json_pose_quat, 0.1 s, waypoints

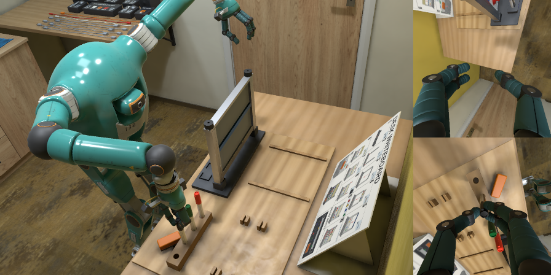R 583 -372 142, 0 0 -100, -94 34 0, 5, tips 0 -11 145, 12 10 147, -12 12 147. L 485 295 339, 46 1 -89, -89 0 -46, 45, tips 0 32 146, 12 -30 146, -12 -30 147. Base. Camera 1060 -836 980, -44 62 -65, 87 48 -14
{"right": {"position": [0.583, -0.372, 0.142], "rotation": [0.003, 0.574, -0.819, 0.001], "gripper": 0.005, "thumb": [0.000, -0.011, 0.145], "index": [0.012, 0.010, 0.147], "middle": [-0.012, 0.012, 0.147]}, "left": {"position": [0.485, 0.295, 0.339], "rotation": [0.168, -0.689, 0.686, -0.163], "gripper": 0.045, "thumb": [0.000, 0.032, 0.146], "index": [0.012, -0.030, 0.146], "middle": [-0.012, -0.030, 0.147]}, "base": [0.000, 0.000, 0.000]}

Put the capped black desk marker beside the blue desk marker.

{"right": {"position": [0.583, -0.371, 0.158], "rotation": [0.000, 0.574, -0.819, 0.006], "gripper": 0.000, "thumb": [0.000, -0.001, 0.141], "index": [0.012, 0.002, 0.144], "middle": [-0.012, 0.002, 0.143]}, "left": {"position": [0.485, 0.296, 0.339], "thumb": [0.000, 0.031, 0.146]}}
